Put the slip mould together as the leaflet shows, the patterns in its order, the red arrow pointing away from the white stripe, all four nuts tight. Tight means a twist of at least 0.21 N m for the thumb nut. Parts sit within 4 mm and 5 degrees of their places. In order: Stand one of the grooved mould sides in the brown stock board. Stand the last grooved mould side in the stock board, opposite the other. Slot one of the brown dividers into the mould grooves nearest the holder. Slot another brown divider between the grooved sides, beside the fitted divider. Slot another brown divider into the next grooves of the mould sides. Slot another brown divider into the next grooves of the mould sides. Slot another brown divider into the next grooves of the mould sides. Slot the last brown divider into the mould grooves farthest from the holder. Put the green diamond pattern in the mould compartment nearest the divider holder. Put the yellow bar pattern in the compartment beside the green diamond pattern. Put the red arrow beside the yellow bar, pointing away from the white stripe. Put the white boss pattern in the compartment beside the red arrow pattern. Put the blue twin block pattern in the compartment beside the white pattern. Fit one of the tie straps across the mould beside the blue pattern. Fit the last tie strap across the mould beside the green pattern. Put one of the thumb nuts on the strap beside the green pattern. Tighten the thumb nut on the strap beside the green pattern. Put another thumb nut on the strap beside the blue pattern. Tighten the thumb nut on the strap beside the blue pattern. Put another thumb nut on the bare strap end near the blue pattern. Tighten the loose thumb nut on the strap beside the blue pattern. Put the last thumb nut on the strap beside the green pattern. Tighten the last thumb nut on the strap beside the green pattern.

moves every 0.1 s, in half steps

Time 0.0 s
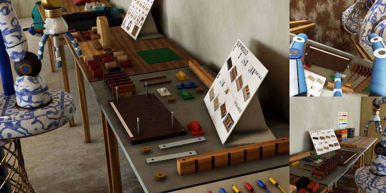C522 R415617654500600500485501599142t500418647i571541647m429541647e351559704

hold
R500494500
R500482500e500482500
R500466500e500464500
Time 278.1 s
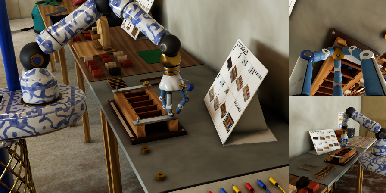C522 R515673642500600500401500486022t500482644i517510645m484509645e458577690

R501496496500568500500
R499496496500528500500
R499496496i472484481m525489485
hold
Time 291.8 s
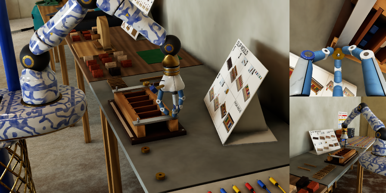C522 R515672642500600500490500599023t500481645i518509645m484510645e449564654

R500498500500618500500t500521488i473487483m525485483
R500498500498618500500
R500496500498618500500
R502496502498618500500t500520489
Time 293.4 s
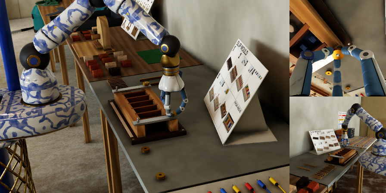C522 R515673642500600501562501421022t500480645i517508645m483508645e454567674

hold
hold
hold
hold
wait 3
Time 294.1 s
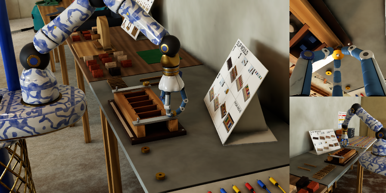C522 R515673642500600501562501422022t500480645i517508645m483508645e454567674

R504496499498544500500
R504496499498582500500
R502496498500564500500
R503496496
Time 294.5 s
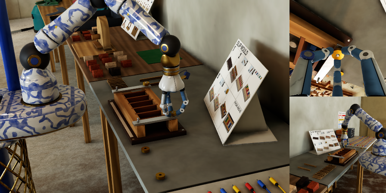C522 R515673642500600500528500404022t500481645i517508645m483508645e455569677

Ri475489484m526485483
hold
R503496496498506500500
R503496496498544500500
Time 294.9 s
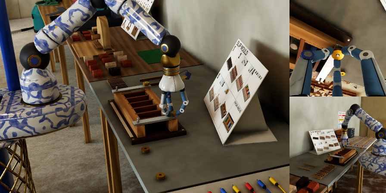C522 R515673642499600500524501403022t500480645i517508645m483508645e455569678

R503496496498576500500
R503496496500560500500
hold
R501496496500504498500
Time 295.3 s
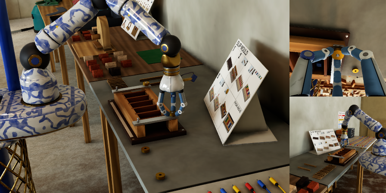C522 R515673642499600501487501401022t500481645i516508645m483508645e456570680

Ri476489485
hold
R502496498498504500500
R502496498498534500500e503510517
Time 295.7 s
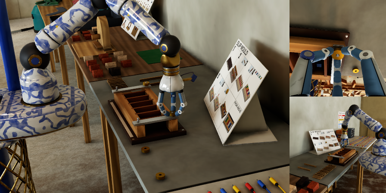C522 R515673642500600500485500401022t500481645i517508645m483509645e455570681

R501496496500560500500
R501496496500546500500t500519490i476491486m525484482
R501496496500520500500
hold
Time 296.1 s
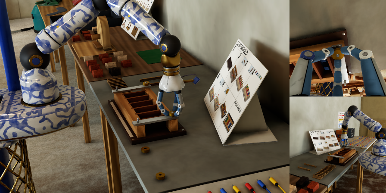C522 R515673642500600501457500410022t500481645i517507645m483510646e456572683

Ri476493486
R500496498498504500500
R500496498498532500500
R500496498500558500500t500518491i476494487m524482483
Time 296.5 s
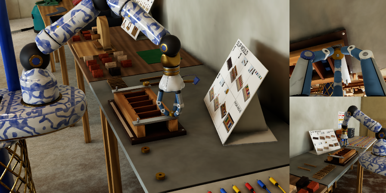C522 R515673642500600500453500412022t500482645i517507645m483510646e456573684

R500496498500546500500
R501496496500520500500
Ri475495487m522481483
R500496498
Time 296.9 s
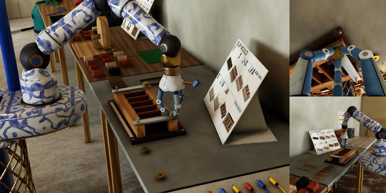C522 R515673642499600501431500427022t500482645i517507645m483511646e457574685

R500496498498502500500t500517491i476496487
R500496498498520500500
R500496498500536500500t500516492m522481483
R500496498500530500500
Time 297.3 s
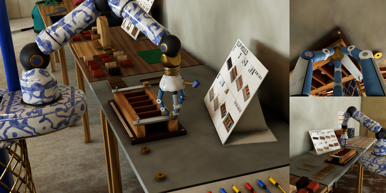C522 R515673642499600500422500437022t500482645i517507645m483511646e457575686

Ri477497488m522480483
hold
hold
R500496498500530500500
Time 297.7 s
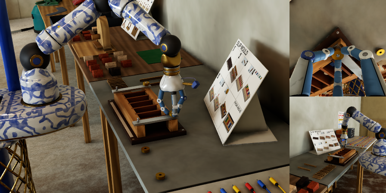C522 R515673642499600500419500441022t500482645i516507645m482511646e457575687

R500496498500554500500
R500496500498542500500
R500496500498518500500i477499488m521478482
hold
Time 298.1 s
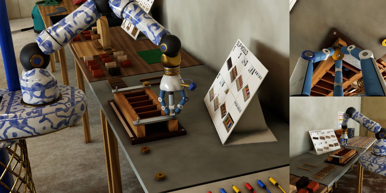C522 R515673642499600500407499464022t500483645i517506645m483513646e458576688

Rt500514493i476501489m520476483
Rt500511495i483497492m519484488
Rt500504499i494500498m506493497
Rt500499500i501500500m499500500
Rt500499500i501501500m499500500
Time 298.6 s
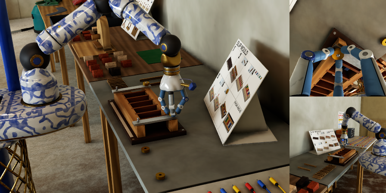C522 R515672642499600500407499464024t500481645i518506645m483514646e458576688

Rt500498500i501501500m499500500
Rt500498499i501502499m499500499
Rt500494500i505504500m495501499
Rt500489501i509507501m489503500
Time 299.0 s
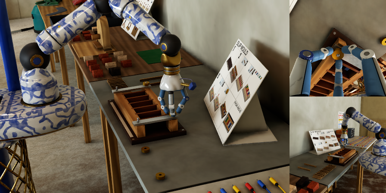C522 R515672642500600500406499465028t500479645i520508645m481515646e458576688

Rt500490501i508507501m491503500
Rt500493501i505506501m495502501
hold
Rm499499500
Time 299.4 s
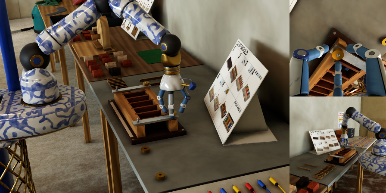C522 R515672642499600500406499465049t500468646i528516646m471517647e458576689

Rm500499500
hold
hold
R500498500
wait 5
R498502500
hold
hold
hold
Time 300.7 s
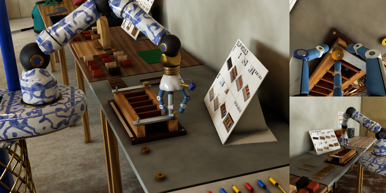C522 R515672642499600500406499465049t500467646i528516646m471516647e458576689

R500500500500456498500m501499500
R500502500502412498500t500506499i493496498m508496498e495484483
R500500500500394500500t500502500i499499500m502499500
R500500500500400500500t500504499i495497499m505497499
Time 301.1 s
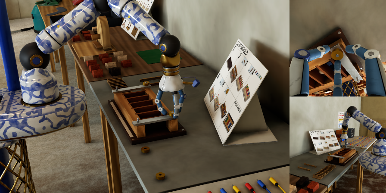C522 R515673642500600500435500424041t500471646i525514645m476514646e457573686

R500500500500436500500t500510497i488493496m512493495
Rt500502500i498499500m502499500
Rt500497502i504503502m495503502
Rt500494502m492504503
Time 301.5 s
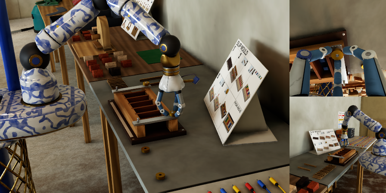C522 R515673642500600500459500409034t500474646i521512645m479513645e456572683

Rt500501501i500500502m500500502
Rt500506500i494496500m506497500
R500498500500502500500t500505500i496498500m504498500
R500498500500504500500t500507497i491495496m509495496
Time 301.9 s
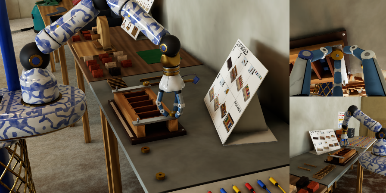C522 R515673642500600500458500409031t500477647i520512647m479512647e456572683

R500500500500506500500t500502500i498499500m502498500
R500500500500510500500t500501500i498499500m503498499
R500500500500518500500t500508497i490494495m512493494
R500500500500546500500t500513494i485491491m517490490
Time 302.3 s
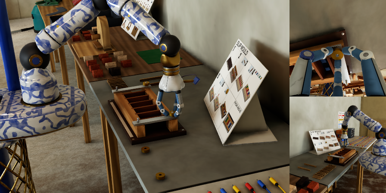C522 R515673642500600500451500413025t500479646i516510645m482512646e456572684

R500500500500568500500t500510495i488493493m514491492
R502498500500552500500t500512494i485493492m515487491
Rt500515493i481493490m515483490
Rt500517492i478493488m517479487
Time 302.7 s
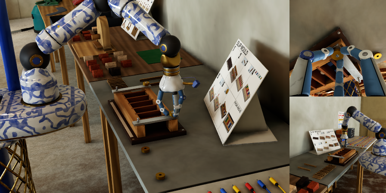C522 R515673642500600500425500433023t500480645i516506644m485515645e457574686

R500498502t500519490i477493486m520476484
R500498502500504500500t500521489i475492484m522474481
R500498502500528500500
R499498504500550500500i475493485m522473481
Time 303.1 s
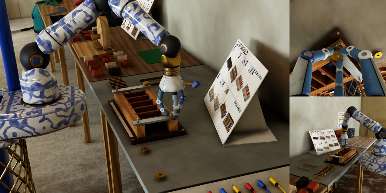C522 R515673641500600500420500440021t500481645i514505644m485515645e457575686

R499496504500540500500i475495486m521472481
R499496504500518500500i475497486m518470482
Ri475500487m516469482
Rt500519490i476501488m515468483
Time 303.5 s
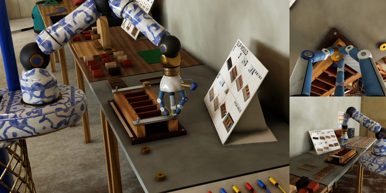C522 R515673641500600500411500455021t500481645i515503644m487517645e458575687

Rt500515492i483498491m514475487
Rt500505498i494500498m505493497
Rt500499500i501500500m500501500
Rt500499500i500501500m499500500
Rt500498500i500501499m498499500
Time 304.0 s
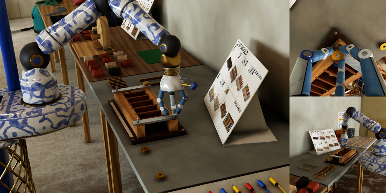C522 R515673642500600500411500455025t500480645i518504645m487520645e458575688

Rt500498500i500501499m498499500
Rt500494500i504505500m494500500
Rt500490501i510510501m488502500
Rt500491501i511513502m488499501
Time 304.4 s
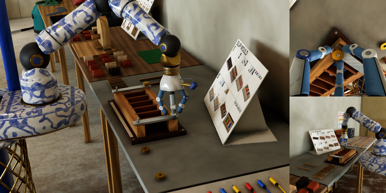C522 R515673642500600500411500455040t500472646i524511645m478519645e457575688

Rt500494501i507508502
Rm496498501
Rt500498500
Rt500499500m499499500
hold
hold
hold
R500498500
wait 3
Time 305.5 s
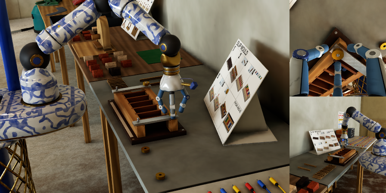C522 R515672642500600500411500455050t500467646i529516647m472517646e457575688

R498474498t500501500i498499500m501499500
R497450491500494500500t500506499i491496498m508495498
R492440462500472500500t500501500i498499500m502499500
R487450429500446500500t500507498i492495497m508495497
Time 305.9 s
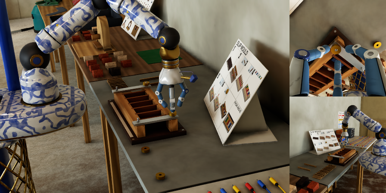C522 R514664639500600500415500448041t500471646i524514646m476514645e455571686

R481482397500424500500t500498501i503501501m497501501e503488432
R477514383500412500500t500498501i503502501e512506417
R476532374500408500500e514514405
R477534372500406500500e510520400
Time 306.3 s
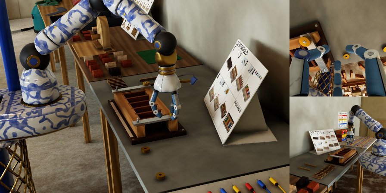C522 R510665615500600500459500409045t500469647i526515646m474515646e457571668

R474534374500404500500e507524398
R476534374500404498500e501530397
R476534374500406498500
R476534376498406498500
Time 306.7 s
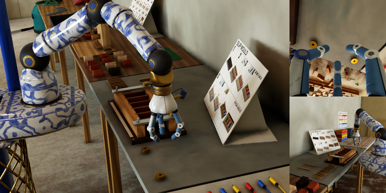C522 R505672589500600501527501404046t500469647i527516646m473515646e457578646

R477532383498412498500
R481528395500422500500
R485522420500440500500
R490516448498458498500
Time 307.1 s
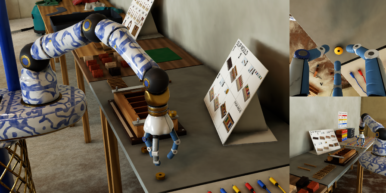C522 R501678567499600501574501433046t500469647i527516646m473515646e454588628

R496506475498478498500
R497502491
hold
hold
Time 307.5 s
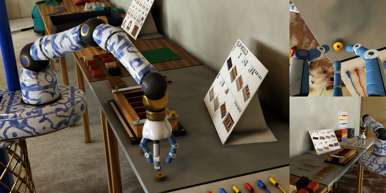C522 R500679564500600500581500441046t500469647i527516646m473515646e453590625

R502512500
R502528498
R502540498500502500500
R500542500
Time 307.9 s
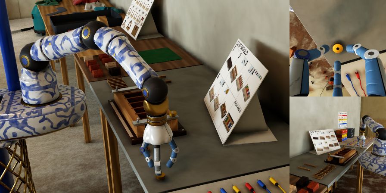C522 R500684563500600500580500440046t500469647i527516646m473515646e454593624

R500536500
R500528500
R500514500
hold
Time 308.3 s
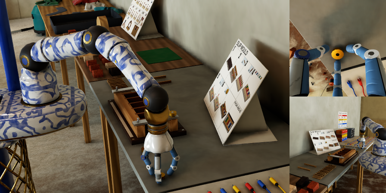C522 R500690563500600500580500440046t500469647i527516646m473515646e455596623

hold
Rt500503500i498499500m502499500
Rt500509500i493496500m507497500
R500500500t500504500i497498500m503499500
Rt500507498i491495497m509495497
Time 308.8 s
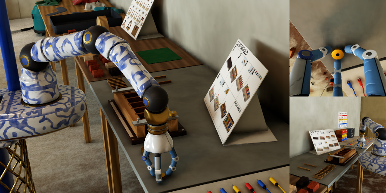C522 R500690563500600500580500440035t500475647i523513647m477513646e455596623

Rt500502500i498499500m501499500
Rt500504501i497498501m503498501
Rt500503501i498499502
Ri497498500m503498500
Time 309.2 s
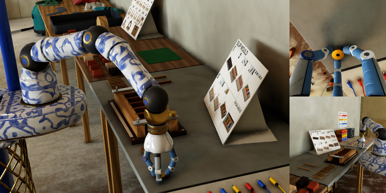C522 R500690563500600500580500440028t500479647i519511647m480511647e455596623

Rt500507497i492495496m508496496
Rt500508497i491495496m509495496
Rt500506497i493496497m507496497
R500500500t500505498m506497498
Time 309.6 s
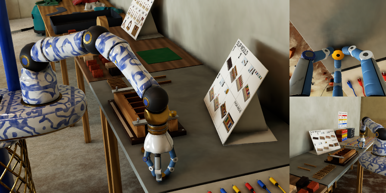C522 R500690563500600500580500440024t500481646i518510646m482510646e455596623

Ri494497498m505497498
Rt500504498
Ri494497497
Rm506496497
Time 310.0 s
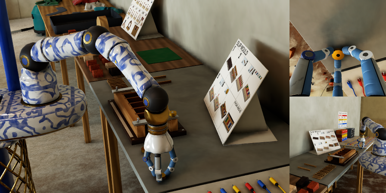C522 R500690563500600500580500440025t500481646i518510646m482511646e455596623

hold
Rt500506498i493496497m507495497
Rt500507497i492496496m508495496
R500496502500498500500i491496496m509495496
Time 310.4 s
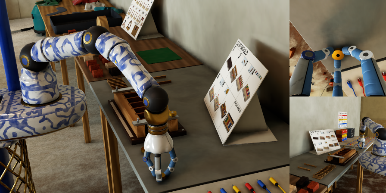C522 R500690563500600500580500440024t500481646i517510646m482510646e455596623

R496480512500488500500
R494464523500474500500
R488460549500448500500
R482464572500420500500t500508497i490494495m510494495
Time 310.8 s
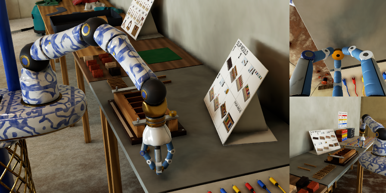C522 R499685568501600500590499457024t500481646i517510646m482510646e453588627

R480464586500404502500t500509497i489494495m512493495
R479464592500398502500e474420548
R478464594502396502500
R476464595502396502500t500507497i490495496m510494495
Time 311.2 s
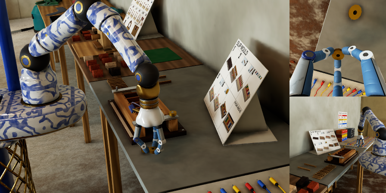C522 R495678587501600499596499528023t500482646i517510646m482510646e447570637

R476464593502396502500t500506497i492496496m509495495
R476464593502396502500t500505497i493497497m508495496
R478464594502396502500t500505498i494497498m507496497
R479464592502396502500i493497497m508495497
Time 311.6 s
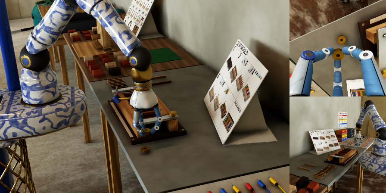C522 R490670607501600499550500586024t500481646i517510646m482510646e437557644

R477464591502396502500t500507497i491495496m510494495
R477466591502396502500
R480470586502404502500i491496496
R484478574502416502500m509495496
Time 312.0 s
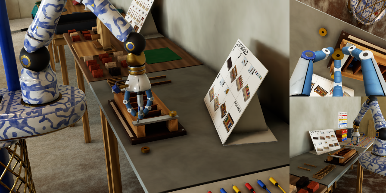C522 R485663626500600499479501598024t500481646i517510646m482510646e427548650

R488500549502444500500
R494522523502472500500
R499522508
Rt500504499i494498498m506496497
